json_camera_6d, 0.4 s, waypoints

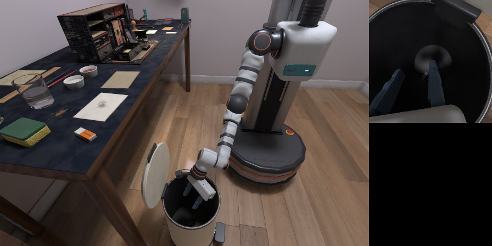R 10 317 786, -38 85 35, -57 -52 64, 59. Camera 1073, -4 -76 -64
{"arm": {"position": [0.010, 0.317, 0.786], "rotation": [-0.730, -0.047, -0.682, -0.566, -0.519, 0.641], "gripper": 0.059}}

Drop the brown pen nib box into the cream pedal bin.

{"arm": {"position": [0.024, 0.259, 0.736], "rotation": [-0.730, -0.046, -0.682, -0.566, -0.519, 0.641], "gripper": 0.093}}
